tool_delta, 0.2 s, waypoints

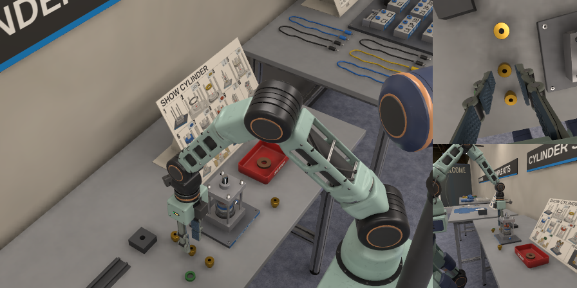R -78 1225 964, 1 100 1, 57 -1 82, 37. Camera 1289, -1 67 74, 100 1 0

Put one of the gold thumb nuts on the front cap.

R499499513
